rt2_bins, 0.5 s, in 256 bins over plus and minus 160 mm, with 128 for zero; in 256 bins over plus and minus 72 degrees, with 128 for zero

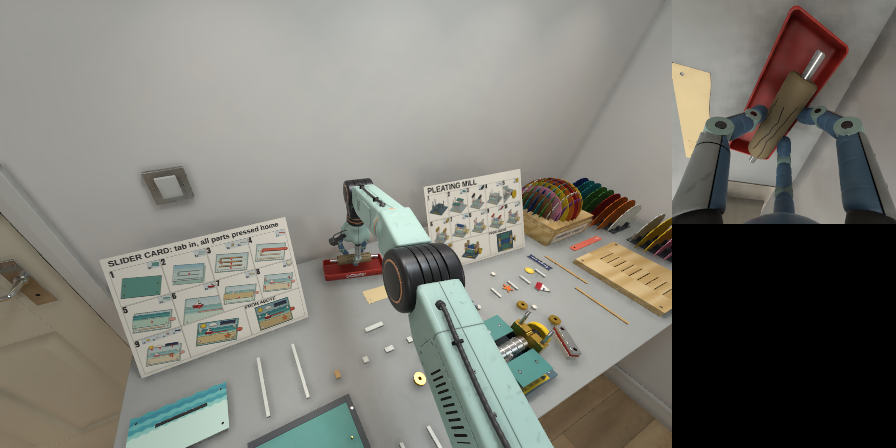R 681 80 64, 6 0 -100, 100 6 6, 38, tips 0 -30 150, 22 12 146, -22 13 147. Base. Camera 62 202 668, 79 -8 -60, -10 -100 0

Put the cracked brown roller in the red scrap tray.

0 128 127 115 128 128 128 213 128 128 128 128 128 128 128 128 128 128 128 128
